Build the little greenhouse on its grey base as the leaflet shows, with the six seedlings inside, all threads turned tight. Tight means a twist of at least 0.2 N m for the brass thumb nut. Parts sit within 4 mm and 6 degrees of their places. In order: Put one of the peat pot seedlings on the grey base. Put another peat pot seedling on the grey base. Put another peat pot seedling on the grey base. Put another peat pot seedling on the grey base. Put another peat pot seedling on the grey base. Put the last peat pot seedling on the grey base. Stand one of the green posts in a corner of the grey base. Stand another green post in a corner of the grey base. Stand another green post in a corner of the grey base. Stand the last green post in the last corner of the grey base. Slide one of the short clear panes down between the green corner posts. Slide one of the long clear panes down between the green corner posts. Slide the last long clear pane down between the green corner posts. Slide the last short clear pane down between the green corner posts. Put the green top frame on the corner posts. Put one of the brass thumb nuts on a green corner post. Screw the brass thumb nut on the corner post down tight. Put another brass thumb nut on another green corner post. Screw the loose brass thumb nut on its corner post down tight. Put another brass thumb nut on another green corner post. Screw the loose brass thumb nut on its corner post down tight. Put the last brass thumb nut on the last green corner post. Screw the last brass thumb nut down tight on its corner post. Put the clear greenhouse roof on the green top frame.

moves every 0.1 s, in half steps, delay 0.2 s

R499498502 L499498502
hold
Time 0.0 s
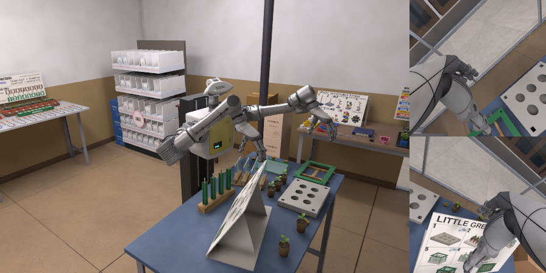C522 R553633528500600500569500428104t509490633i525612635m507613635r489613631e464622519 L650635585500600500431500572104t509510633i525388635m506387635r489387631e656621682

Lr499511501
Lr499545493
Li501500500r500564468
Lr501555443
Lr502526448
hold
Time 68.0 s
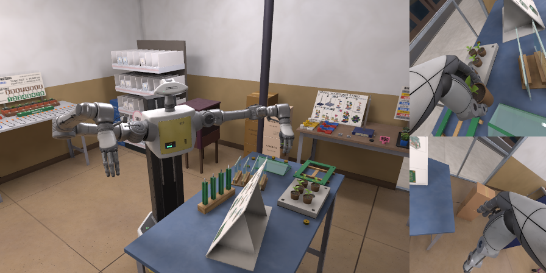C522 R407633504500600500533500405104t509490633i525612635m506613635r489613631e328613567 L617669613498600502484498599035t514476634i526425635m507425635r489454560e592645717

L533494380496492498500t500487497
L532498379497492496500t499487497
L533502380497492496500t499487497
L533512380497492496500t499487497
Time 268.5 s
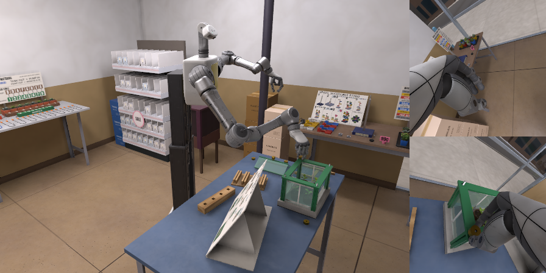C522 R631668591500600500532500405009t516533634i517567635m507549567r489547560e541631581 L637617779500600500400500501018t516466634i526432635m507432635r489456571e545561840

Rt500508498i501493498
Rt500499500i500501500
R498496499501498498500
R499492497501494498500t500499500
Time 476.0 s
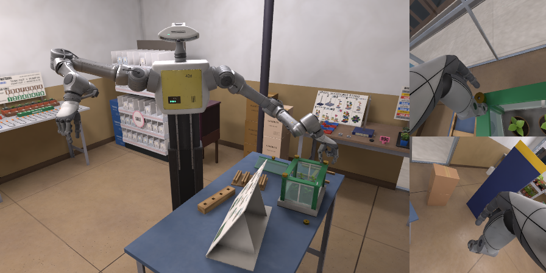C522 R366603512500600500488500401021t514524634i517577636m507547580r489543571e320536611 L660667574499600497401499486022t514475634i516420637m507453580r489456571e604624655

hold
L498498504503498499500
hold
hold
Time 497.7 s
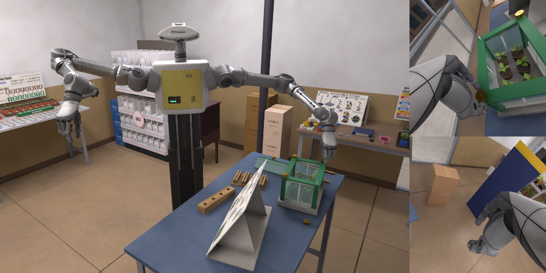C522 R366603513500600500488500401021t514524634i517577636m507547580r489543571e320536611 L657667577499600501506499600018t515474634i516425636m507454578r489457569e620578668

L496498500498464499500
L496498500497480501500m500499502
hold
hold
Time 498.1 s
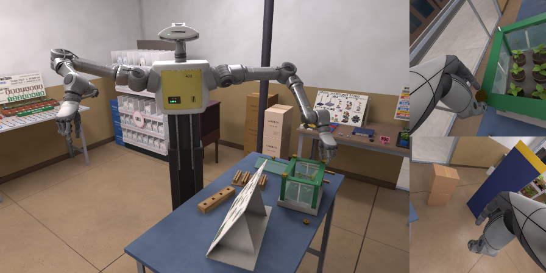C522 R367603512500600500488500401021t514524634i517577636m507547580r489543571e320536611 L657667577499600501479499598018t515473634i516425636m507454579r489456571e621566666

hold
hold
hold
L498500504t501497500i500504500
L499502506t501495500i500505500
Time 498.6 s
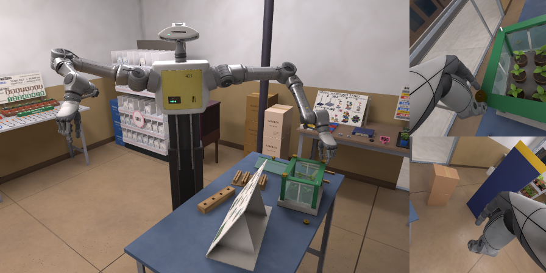C522 R367603512500600500488500401021t514524634i517577636m507547580r489543571e320536611 L657667577499600500479500598018t515473634i516425636m507453580r489456571e621566666

L500502504i500505500
Lt501496500i500506500
Lt500499500i500506500
Lt500501500i501506500
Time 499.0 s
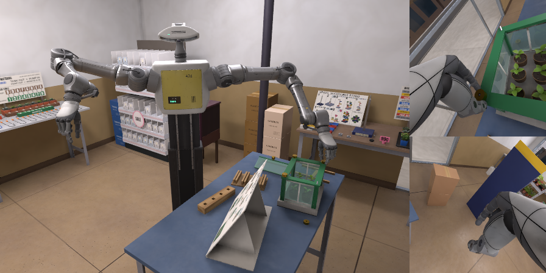C522 R367603512500600500488500401021t514524634i517577636m507547580r489543571e320536611 L657668577499600500479500598012t515469634i517430636m507453580r489456571e621567666

Lt500493499i501508498m500500499
L498500504500502500500t502479494i503519493m500500497r500500498
L500500504500512500500t504467487i506530486r500500497
L500500504501526498500t504465485i506533484m500500497r500500497
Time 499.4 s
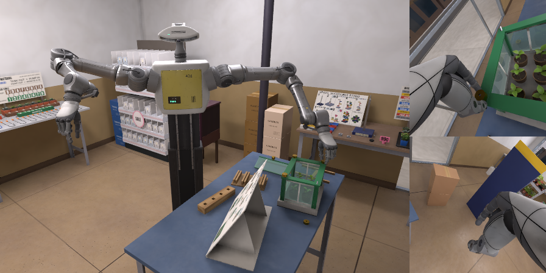C522 R367603512500600500488500401021t514524634i517577636m507547580r489543571e320536611 L657668577500600500479500598010t515469634i517433636m507453580r489456571e621567666

L499498502501540498500t504465485i507535483m500500497r500500497
L499498502500550500500t504466485m500500497r500500497
L501498503501560503500t504466485m500500497r500500497
L499498502501566503500t504466485m500500497r500499497
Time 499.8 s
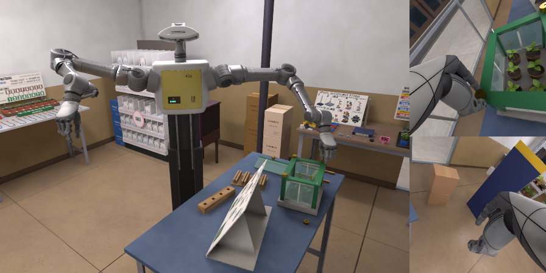C522 R366603512500600500488500401021t514524634i517577636m507547580r489543571e320536611 L657668578501600500501500600008t516466634i516433636m507452576r489456567e620576668

L497498501500570500500t503467486m500500497r500499497e503554447
L497498501500566500500t503467486m500500497r500499497
L495500502502542501500t503468486m500500497r500499497
L493500505502516501500t503468486m500500497
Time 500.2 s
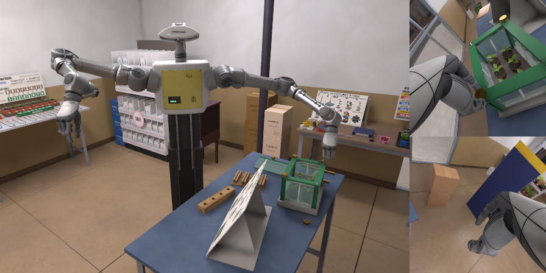C522 R367603512500600500488500401021t514524634i517577636m507547580r489543571e320535611 L658667577500600499547501588006t516465634i517433636m507452573r489455563e620588659

Lt503467486m500500497r500499498
Lt503467486m500499497r500499499
L496496503500500500500t503468486
Lt503468486
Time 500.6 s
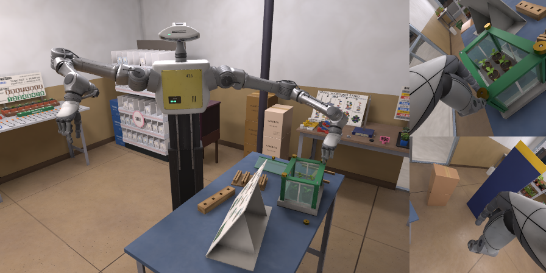C522 R367603512500600500488500401021t514524634i517577636m507547580r489543571e320535611 L658667577500600498557501582006t516465634i517434635m507452569r489454560e620589657

Lt503468486
Lt503468486
L496496503500500500500t503468486
Lt503468486
L496496503t503468486
Lt503468486
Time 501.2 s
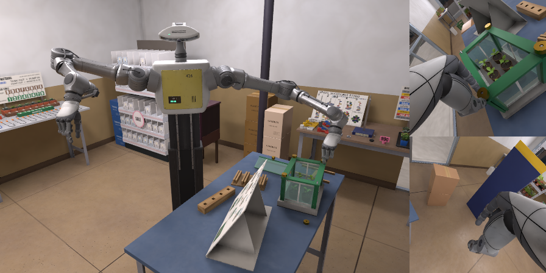C522 R367603512500600500488500401021t514524634i517577636m507547580r489543571e320535611 L658667577500600498557502582006t516465634i517435635m507451568r489454560e620590657

Lt502469487i506532485
L495498504t501485495i503516494
L492500507503502499500t500501500i500500501
L491500509504502500500i500499500
hold
L492502507t500499500i500500499
L489498508504500500500t500500499i500500499
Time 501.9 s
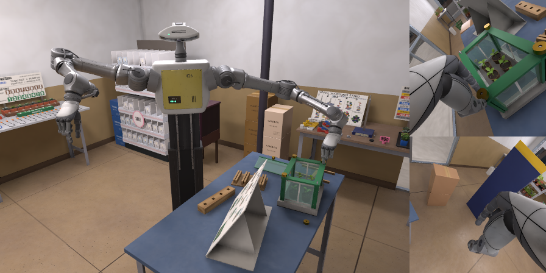C522 R367603512500600500488500401021t514524634i517577636m507547580r489543571e320535611 L657667577500600499558501582010t516468634i516431636m507451568r489454560e620589657

L489498508t499503499i500497499m500500501r500501501
L494496503t499507499i500493499m500501505r500502505
L497496501500498500500t499507500i500493500m500503506r500503507
L499498502500496500500t499504501i500496501m500501505r500502507
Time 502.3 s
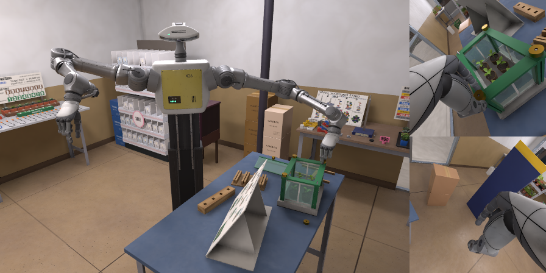C522 R367603512500600500488500401021t514524634i517577636m507547580r489543571e320535611 L656667578500600501558499581015t515471633i516428635m507451569r489455561e620588658

Lt500500501m500501508r500501506
Li500501500r500500504
hold
hold
